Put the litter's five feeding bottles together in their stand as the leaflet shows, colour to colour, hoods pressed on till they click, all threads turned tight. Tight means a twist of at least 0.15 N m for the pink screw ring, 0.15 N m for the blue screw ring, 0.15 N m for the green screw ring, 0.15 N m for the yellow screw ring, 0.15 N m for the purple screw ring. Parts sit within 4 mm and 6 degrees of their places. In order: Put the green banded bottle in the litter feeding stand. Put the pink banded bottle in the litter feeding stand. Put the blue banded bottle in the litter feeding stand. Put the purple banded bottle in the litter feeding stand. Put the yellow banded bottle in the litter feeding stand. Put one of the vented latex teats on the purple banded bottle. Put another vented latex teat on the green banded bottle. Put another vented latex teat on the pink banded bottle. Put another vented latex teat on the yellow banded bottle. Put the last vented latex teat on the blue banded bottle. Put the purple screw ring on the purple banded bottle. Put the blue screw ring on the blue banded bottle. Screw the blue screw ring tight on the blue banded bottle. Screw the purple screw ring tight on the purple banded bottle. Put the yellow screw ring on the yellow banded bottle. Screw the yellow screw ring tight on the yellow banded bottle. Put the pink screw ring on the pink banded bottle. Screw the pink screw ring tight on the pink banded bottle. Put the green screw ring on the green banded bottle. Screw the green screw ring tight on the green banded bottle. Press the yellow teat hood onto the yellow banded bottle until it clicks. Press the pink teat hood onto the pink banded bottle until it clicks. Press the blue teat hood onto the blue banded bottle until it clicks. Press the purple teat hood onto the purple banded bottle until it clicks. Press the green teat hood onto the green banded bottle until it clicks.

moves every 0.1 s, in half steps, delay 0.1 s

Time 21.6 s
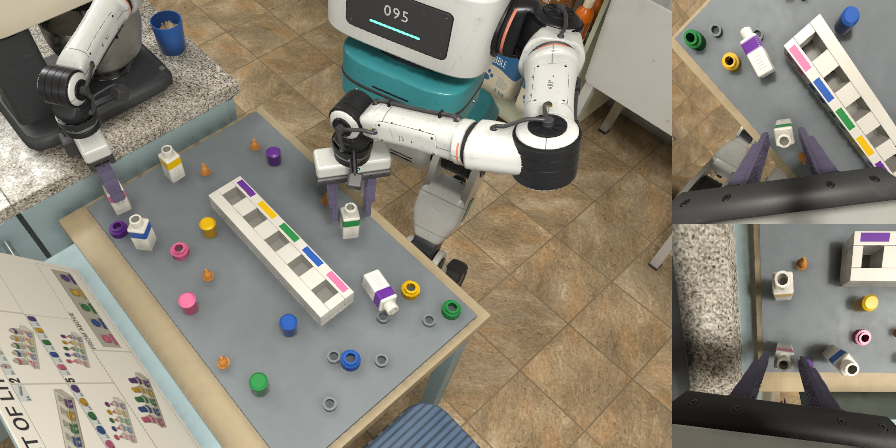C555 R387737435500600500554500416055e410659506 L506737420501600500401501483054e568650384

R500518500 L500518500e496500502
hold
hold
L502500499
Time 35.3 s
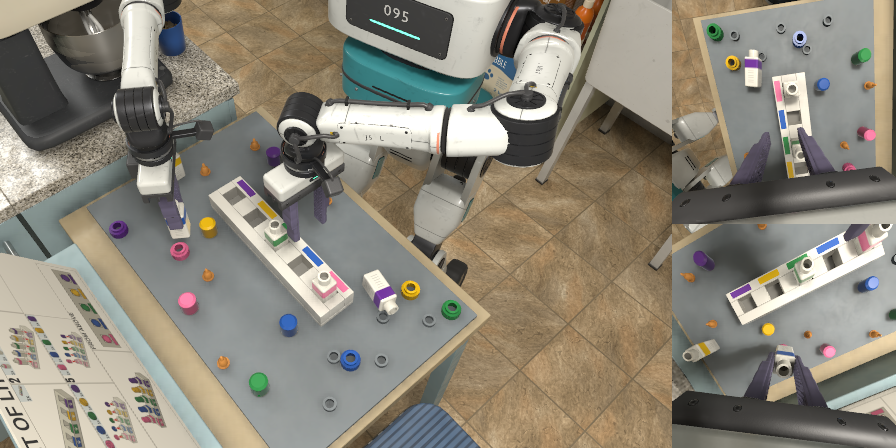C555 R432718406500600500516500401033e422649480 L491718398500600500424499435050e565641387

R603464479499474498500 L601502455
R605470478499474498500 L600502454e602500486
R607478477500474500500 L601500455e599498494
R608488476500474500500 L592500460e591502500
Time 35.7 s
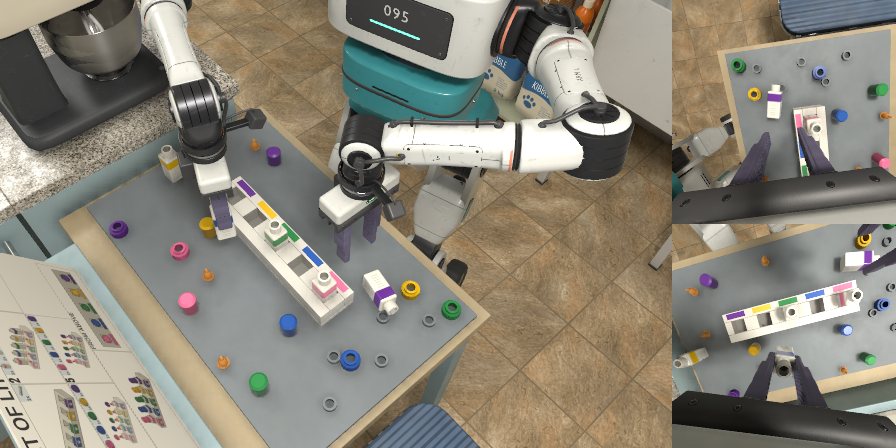C555 R455711401500600500536500407033e429645471 L513718388500600500424500434050e588642383

R608496476499474498500 L577502467
R602512477499474498500 L551500477
R594534479500474500500 L522500489
R570554484500472500500
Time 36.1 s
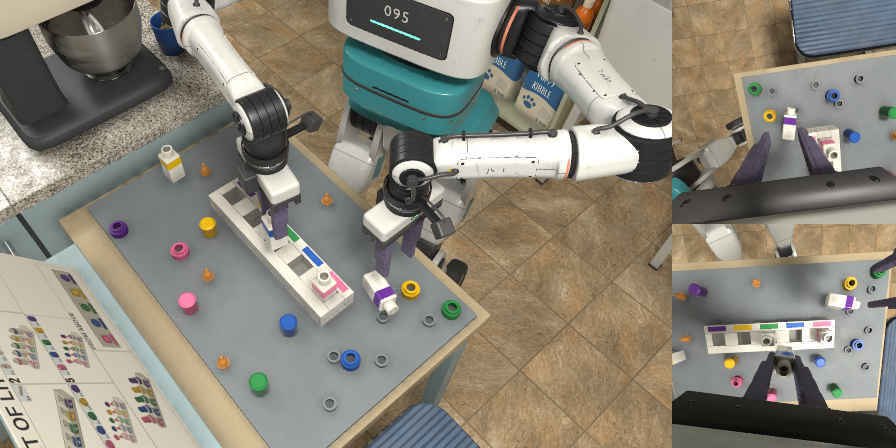C555 R478714395499600500553500415033e441647461 L525719383500600500424500435050e599643384

R536566491499474498500
R512554497499480498500
R503526501
hold
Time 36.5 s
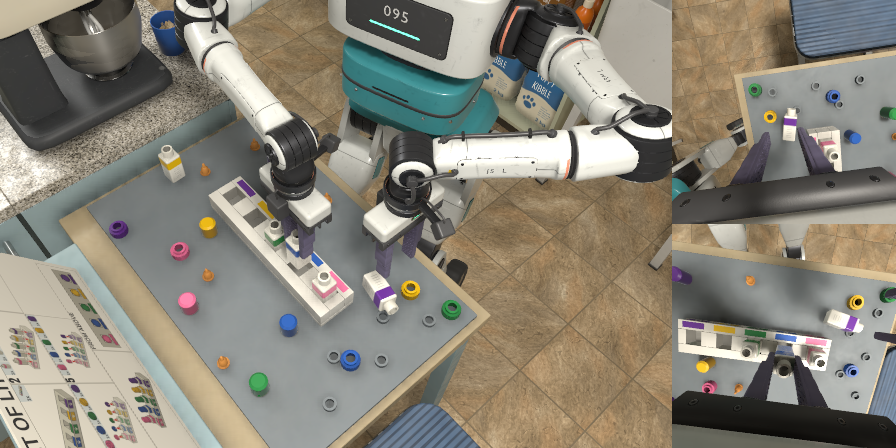C555 R483724394500600500565500424033e443652458 L524719383501600500424500435050e599643384

hold
R500500500 L500500500
R500506500
R500518500
R500526500
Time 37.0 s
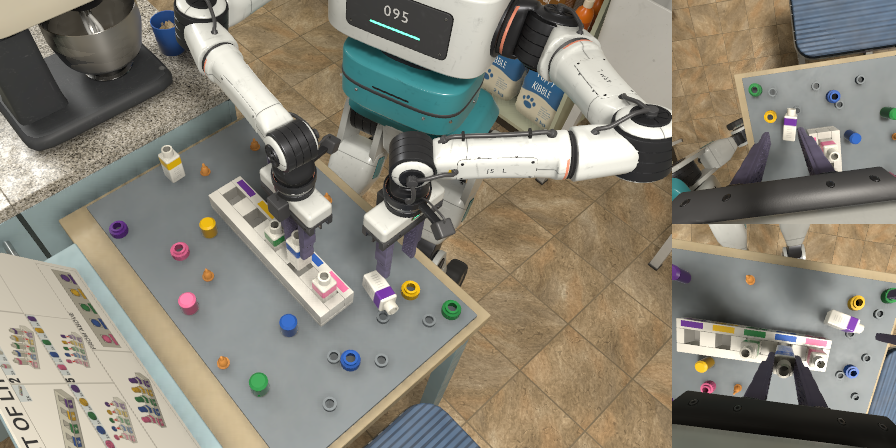C555 R482725394500600500565500424033e443653458 L524719383501600500424500434050e599643384

R500526500
R500528500
R500532500
R500532500
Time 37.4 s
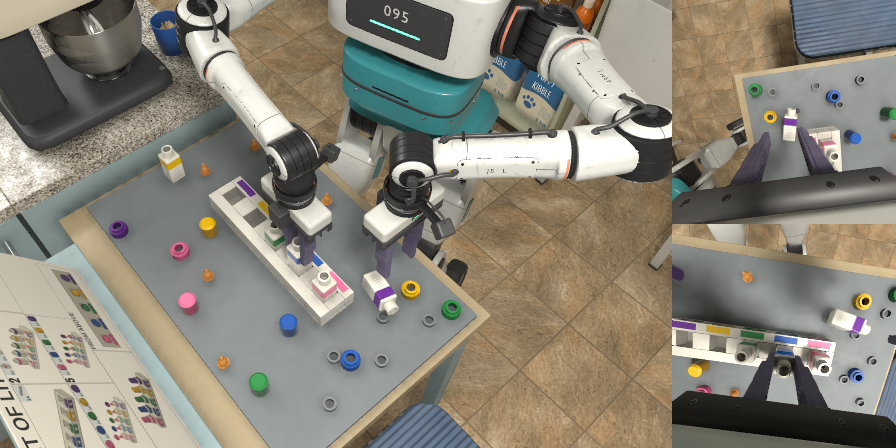C555 R482732394500600500565500424033e443656458 L524719383501600500424500434050e599643384

R502526499
R500518500
hold
hold
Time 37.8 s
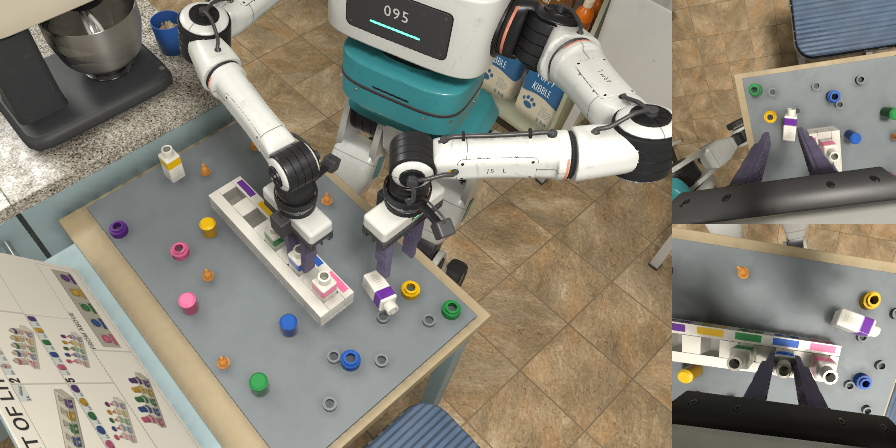C555 R483736394500600500565500424033e443659457 L524719383501600500424500434050e599643384

hold
R500502500500500500517
hold
hold
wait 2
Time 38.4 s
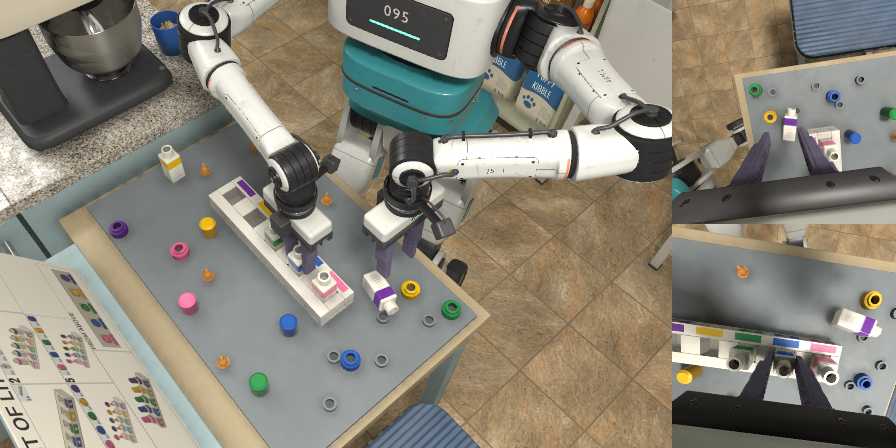C555 R483737394500600500565500424050e443659457 L524719383501600500424500434050e599643384

hold
R500488500
R499470498
R499450498
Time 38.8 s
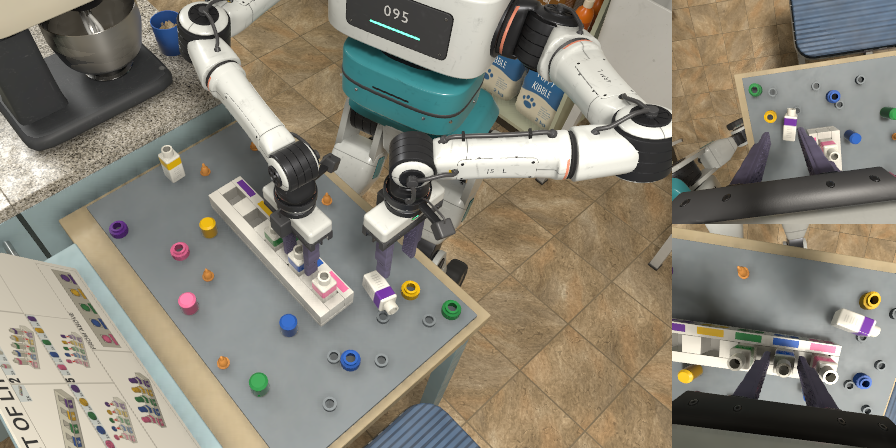C555 R483734394500600500565500424050e443657458 L524719383501600500424500434050e599643384

R500436500
R500434500
R498444501
R500464500
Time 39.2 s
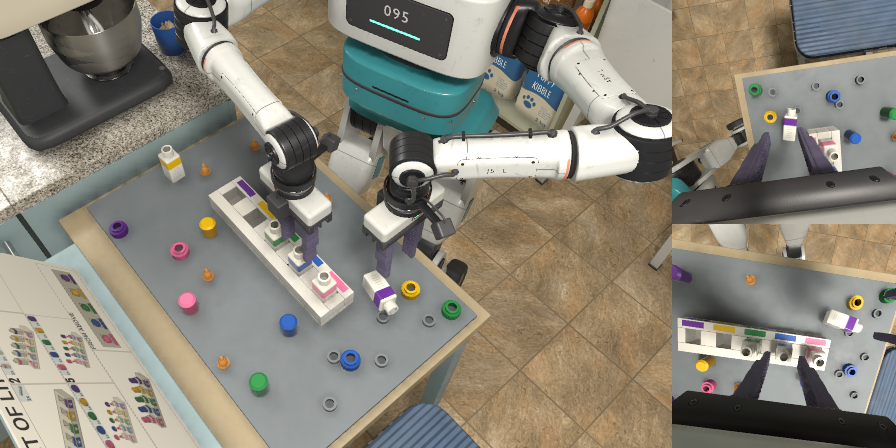C555 R482721394500600500565500424050e443651458 L524719383501600500424500434050e599643384

R499484498
hold
R500500500
hold
L501504497506502504500
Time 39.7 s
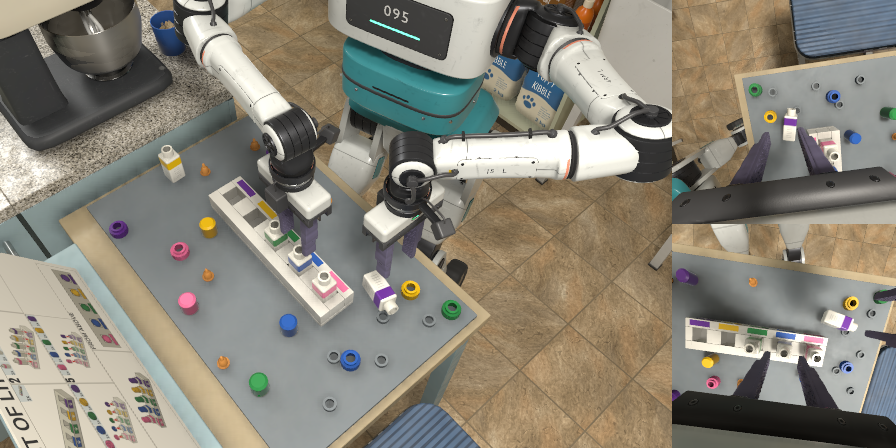C555 R482718394500600500565500424050e443650458 L524719383501600500424500434050e599643384

L498514492517506512500
L499520489526508516500
L499522489528510515500
L497522490526510516500
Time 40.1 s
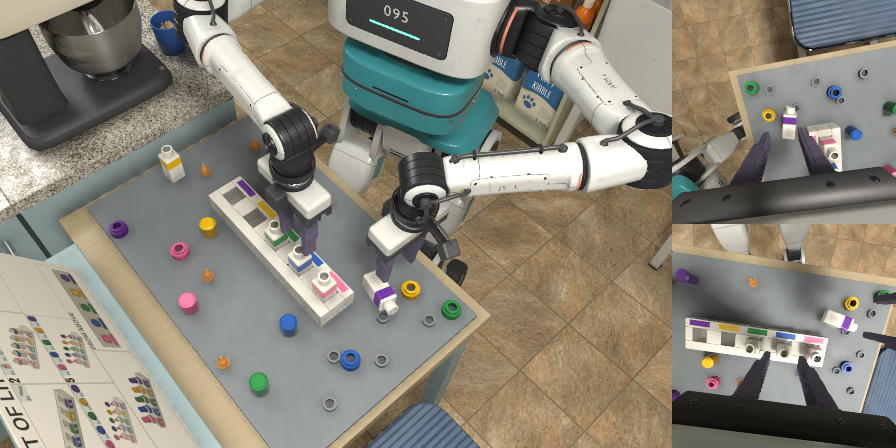C555 R482719394500600500565500424050e443650458 L524722382493599514421503438050e604649383

L497520490527508518500
L499520489527508518500
L499520489525508519500
L499518489525508519500e502530499
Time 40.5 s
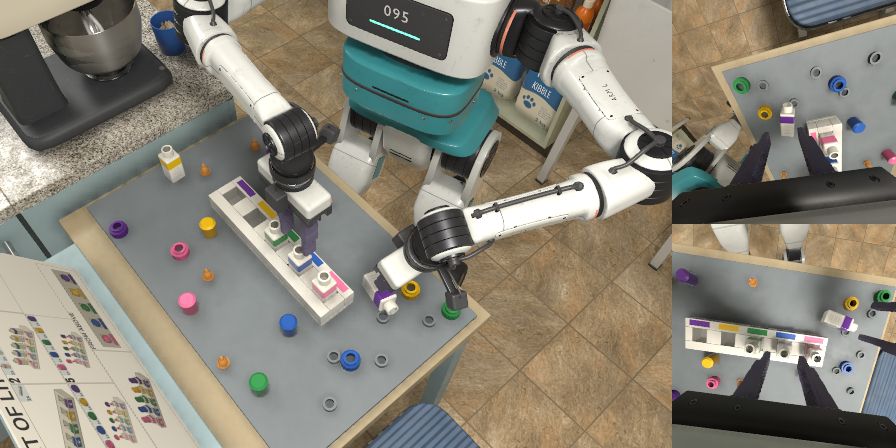C555 R482719394500600500565500424050e443650458 L524727379481591537416504445050e606657383

L499516489525508519500e495528498
L499518489526508521500e490532498
Re501492502 L499518489526506521500
L497528495519504515500
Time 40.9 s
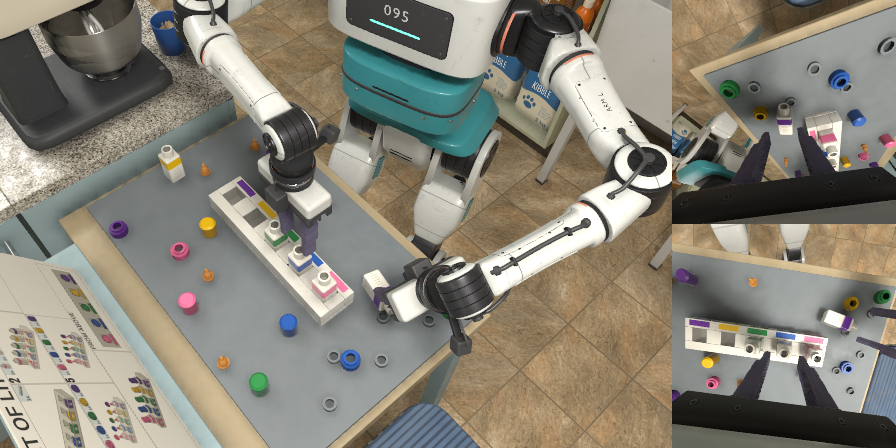C555 R482719394500600500565500424050e443649458 L524730377472580553413502451050e604664383

L491548509509504509500
L491548513504502505500
L496526506
hold
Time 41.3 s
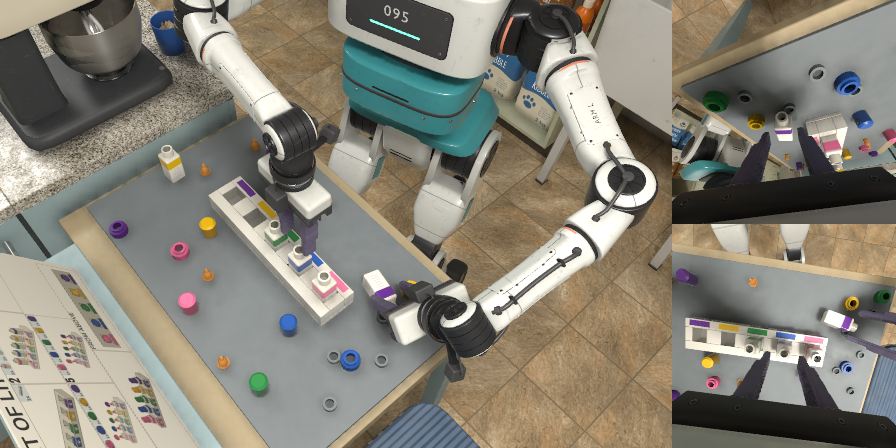C555 R482719394500600500565500424050e443648458 L522738378468573560412501453050e601670383

hold
L496506506
L491514513
L490520516
